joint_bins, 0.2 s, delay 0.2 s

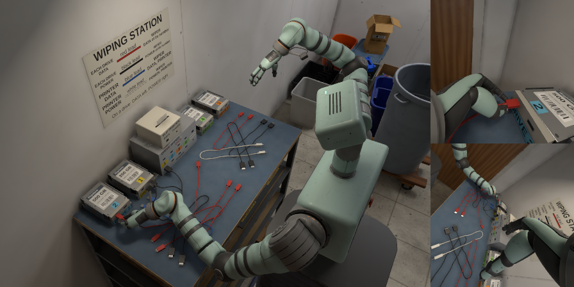R joints 62 92 -22 106 -92 97 121, 417 -309 364, 16 -8 -98, 42 91 0, 81, tips 13 -10 103, 18 89 104, 3 90 105. L joints 32 12 -7 82 -15 -87 156, 628 318 46, 84 6 -54, 7 -100 0, 0, tips 5 -31 102, 14 -48 105, 6 -38 53. Torso joints 290. Base. Camera -30 704 1132, 39 -58 -71, -84 -55 0

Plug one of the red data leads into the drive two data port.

127 129 129 129 129 128 128 255 128 128 128 128 128 128 128 128 128 125 128 128 134 130 128 125 1 128 128 128 128 128 128 128 128 128 128 128 128 128
